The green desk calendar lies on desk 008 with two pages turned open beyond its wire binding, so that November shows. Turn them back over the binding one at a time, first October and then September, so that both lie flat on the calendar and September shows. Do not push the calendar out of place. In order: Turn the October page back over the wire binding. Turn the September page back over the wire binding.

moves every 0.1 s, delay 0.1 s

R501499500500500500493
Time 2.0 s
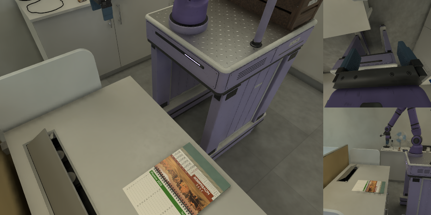C548 R435607477499600500440500580094e495475499

R506500487499498499500
R514503466499496498493
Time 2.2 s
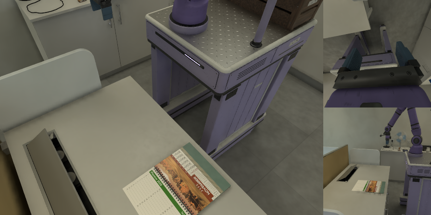C548 R435608476500600500439500580087e495475499

R519506453498495497500
R520507451498494497494
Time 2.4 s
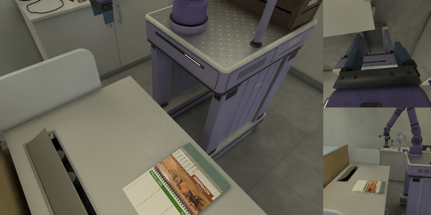C548 R439609467502600499436502577080e495476497

R520509452498494497500
R520510451498495497494
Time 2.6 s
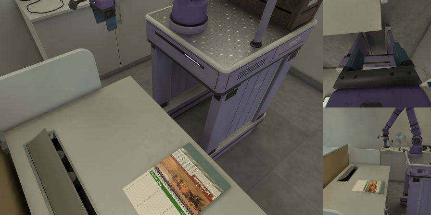C548 R443611456504600497433505574074e493477493

R520512451498495497500
R519513452497495497494
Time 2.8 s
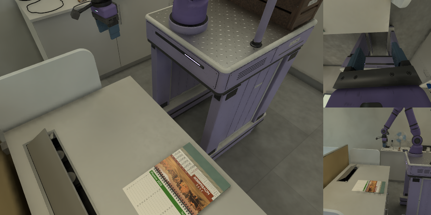C548 R447613445507600496431507572068e491479488

R518515453497495497500
R518516454498495497496
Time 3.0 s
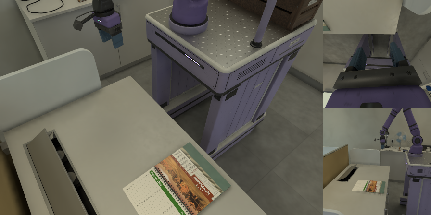C548 R451617435509599495428510569062e488481483

R519518453498495498500
R518519455498495498495
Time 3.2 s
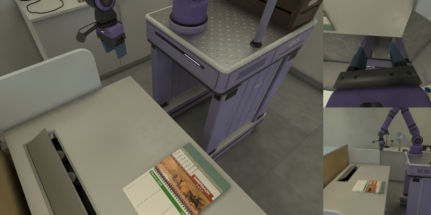C548 R455621424512599494426513566058e485484476

R518521455498495497500
R518522455498496497497
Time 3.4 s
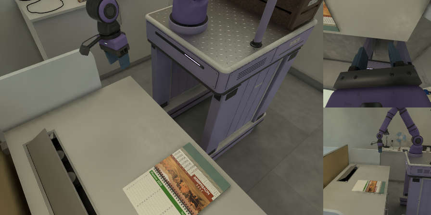C548 R459625414514599494423515563053e482488469

R517523456498496498500
R517523457498496498497
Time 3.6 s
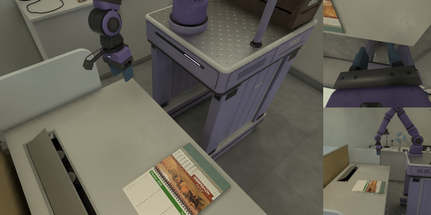C548 R463630404516598493422517560050e479493462

R518525457498496498500
R517526458498496498500
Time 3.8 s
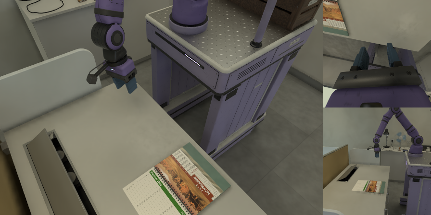C548 R467636394518598492420519557047e477499454

R516527458498496498500
R516527459498497498500
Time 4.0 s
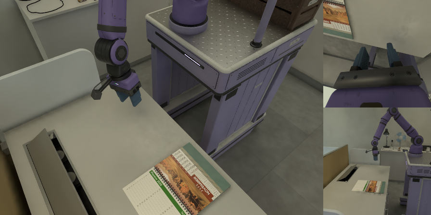C548 R471642385520598492419521555047e476505446

R517528459498497499500
R516529459498497499497
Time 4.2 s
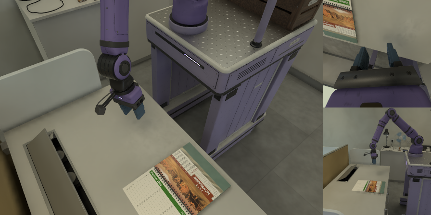C548 R474648375522597491418523552047e475512439

R515530461498497498500
R514532463499497498500
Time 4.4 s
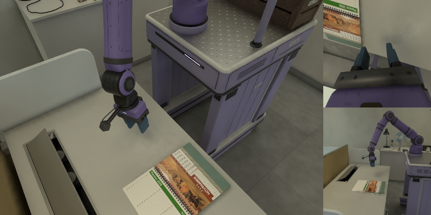C548 R478655366523597491417524550044e475520432

R514534465499497499500
R514537467
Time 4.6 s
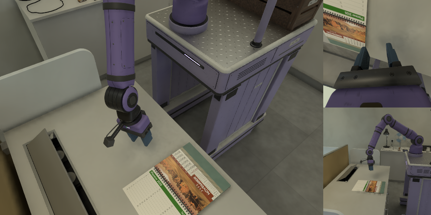C548 R481663358525597491416526548044e475528425

R511536471499499499500
R509531476498498499500
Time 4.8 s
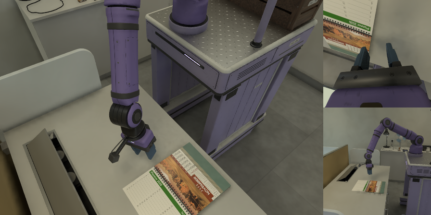C548 R484671351525596491416526547044e477538419

R506523484
R503510493
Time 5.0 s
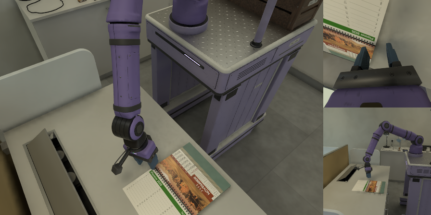C548 R486678346526596490415528545044e477546414

R501503498
hold
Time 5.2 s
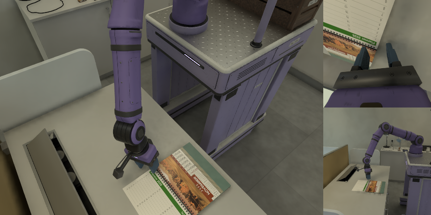C548 R486680344526596490415528545044e477549413

hold
hold
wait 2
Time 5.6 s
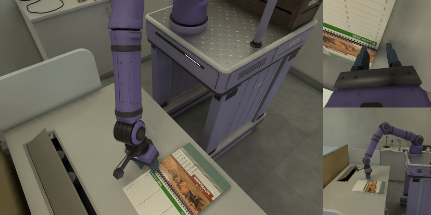C548 R486680344526596490415528545044e477549413

R500497501
hold
hold
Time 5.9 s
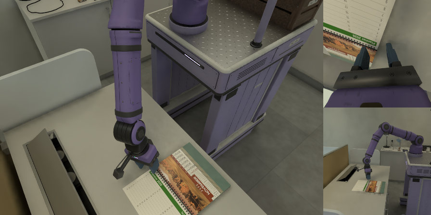C548 R486680344526596490415528545044e477549413

R501499501
hold
hold
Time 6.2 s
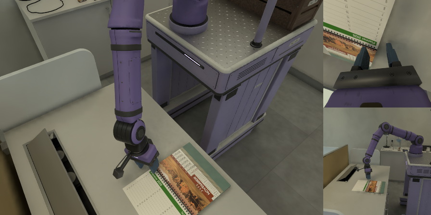C548 R486679344526596490415528545044e477549413

R502500500
R504501499
R504501499
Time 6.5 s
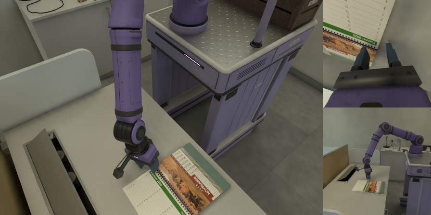C548 R486680344526596490415528545044e478549413

R504502499
R504503499
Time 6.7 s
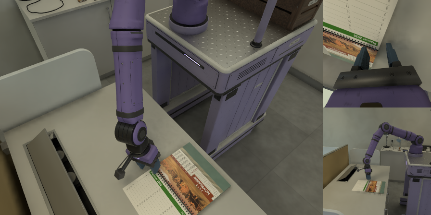C548 R487680344526596490415528545044e478550412

R503503499
R502503500
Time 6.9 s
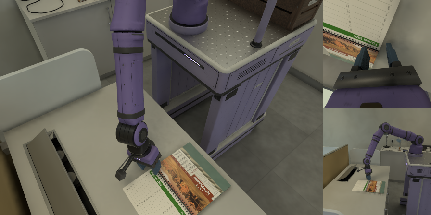C548 R488681344526596490415528545044e479550412

R501503500
R501503501
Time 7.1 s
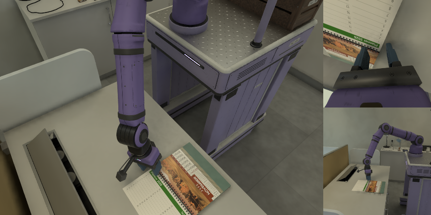C548 R488682343526596490415528545044e479551411

R501502501
R500502501
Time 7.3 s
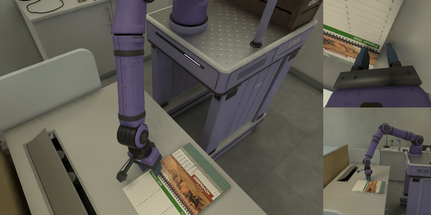C548 R489683343526596490415528545044e479552411

R500502500
hold
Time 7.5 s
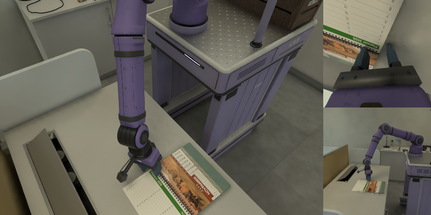C548 R489683343526596490415528545044e479552411

R500499501
hold
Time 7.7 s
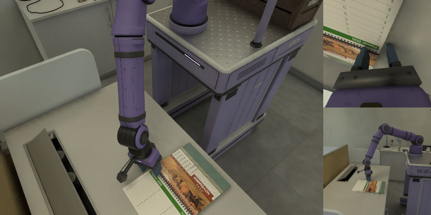C548 R488684343526596490415528545044e479553411

hold
R501499500
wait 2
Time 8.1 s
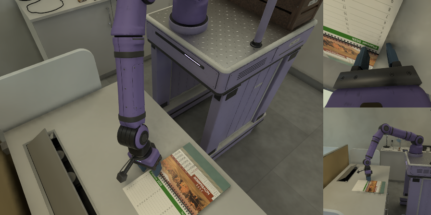C548 R489684343526596490415528545044e479553411

R501499499499500498500
R502498497497500495500
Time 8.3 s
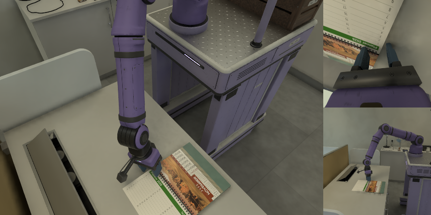C548 R489684343526596490415528545044e479553411

R501497496496500492500
R500497497495500490500
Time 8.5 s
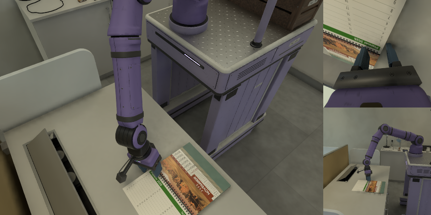C548 R489683342531594488417533545044e476554412

R500496497494500489500
R501496498493500488500
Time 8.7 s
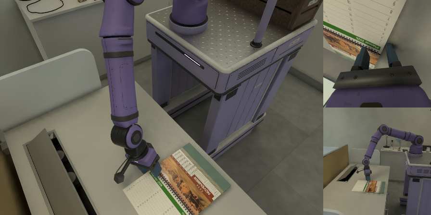C548 R489683341538591484420541543044e470556415

R501495498493500487500
R500493498492500486500
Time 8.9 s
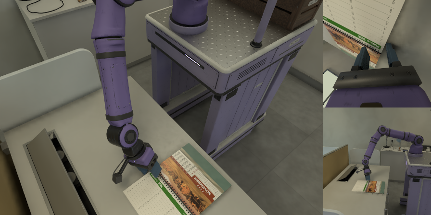C548 R489682341546586479424550541044e463559418

R500492497492500484500
R498491498491500483500
